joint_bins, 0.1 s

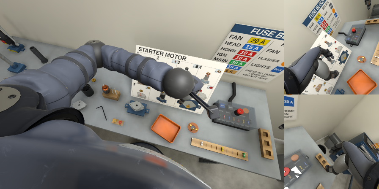R joints 69 80 -90 116 40 -82 108, 446 -469 197, 0 0 -100, 46 -89 0, 45, tips 15 17 125, 24 77 125, 6 77 125, -10 40 66, -21 39 60. L joints 61 17 -81 128 31 -97 72, 378 -50 254, 0 0 -100, -90 43 0, 44, tips 15 -17 124, 24 -77 125, 6 -77 125, -10 -40 66, -22 -39 60. Torso joints 858. Base. Head 23 63. Camera 108 24 709, 42 18 -89, 39 -92 0

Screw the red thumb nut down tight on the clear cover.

128 134 129 128 129 134 120 121 128 128 128 128 128 128 128 128 128 128 128 128 128 128 128 128 128 128 128 128 128 128 117 128 128 128 128 128 128 128 128 128 128 128 128 128 128 128 128 128 128 128 128 128
